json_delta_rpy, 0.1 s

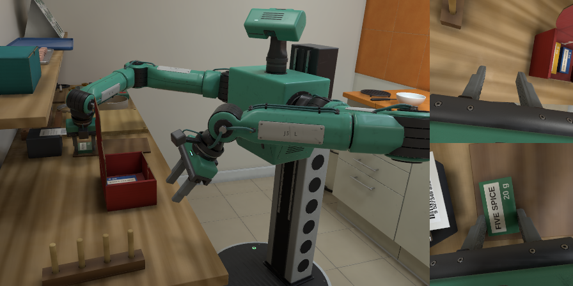R 656 -325 24, -7 -36 -93, -98 20 0, 49. L 582 310 131, 40 -38 -83, -16 -92 35, 49. Base. Camera 916 1039 538, -48 -80 -34, -86 50 4

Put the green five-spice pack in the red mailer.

{"right": {"position": {"x": -2.1, "y": 2.8, "z": 23.2}, "rotation": {"roll": -0.4, "pitch": -2.4, "yaw": 1.3}, "grip": 0.43}, "left": {"position": {"x": 0.4, "y": -0.3, "z": -0.2}}}
